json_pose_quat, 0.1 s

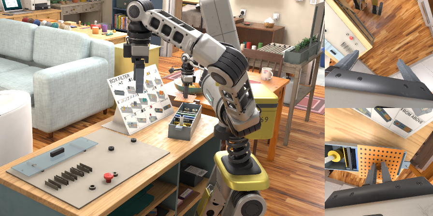R 67 -675 154, 1 1 -100, -4 -100 -1, 14. L 392 242 512, 0 0 -100, 0 100 0, 110. Base. Camera 479 1409 878, -13 -93 -35, -99 12 5
{"right": {"position": [0.067, -0.675, 0.154], "rotation": [0.005, -1.000, 0.020, -0.003], "gripper": 0.014}, "left": {"position": [0.392, 0.242, 0.512], "rotation": [0.000, 0.002, 1.000, 0.001], "gripper": 0.110}, "base": [0.000, 0.000, 0.000]}

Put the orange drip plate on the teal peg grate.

{"right": {"position": [0.038, -0.697, 0.132], "rotation": [0.004, -1.000, 0.014, -0.002], "gripper": 0.000}}
